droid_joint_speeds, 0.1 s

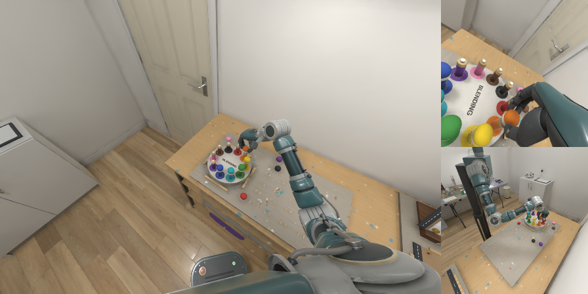R joints 18 29 -4 100 44 -79 -19, 551 -227 139, 0 0 -100, 87 50 0, 23, tips 15 28 124, 24 65 126, 6 66 125, -10 43 56, -22 41 51. Torso joints 860. Base. Camera 128 -19 715, 62 -12 -78, -19 -98 0

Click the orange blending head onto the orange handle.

[-0.06, 0.00, 0.04, 0.01, 0.03, 0.07, -0.04, 0.92, 0.000, -0.010, 0.005, -0.005, 0.013, 0.003, 0.002, 0.011, 0.002, 0.000, 0.000, 0.000, 0.000, 0.000, 0.000, -0.001, 0.000, 0.000, 0.00]
